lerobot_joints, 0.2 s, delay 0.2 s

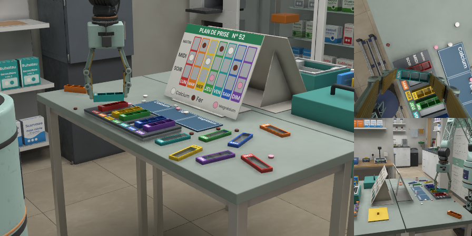R joints -35 48 106 2 25 -28, 651 444 86, 0 2 -100, 88 -47 -1, 105. Torso joints 262. Base. Camera -242 -1112 546, 58 76 -30, 79 -61 -1
{"j1.pos": -35.2, "j2.pos": 48.3, "j3.pos": 106.2, "j4.pos": 1.7, "j5.pos": 24.8, "j6.pos": -28.2, "grip.pos": 60, "t1.pos": 261.9, "forward.pos": 0.0, "left.pos": 0.0, "turn_left.pos": 0.0}

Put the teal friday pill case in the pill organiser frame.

{"j1.pos": -28.3, "j2.pos": 46.5, "j3.pos": 111.9, "j4.pos": 0.4, "j5.pos": 21.6, "j6.pos": -48.2, "grip.pos": 55, "t1.pos": 261.9, "forward.pos": 0.0, "left.pos": 0.1, "turn_left.pos": 0.0}
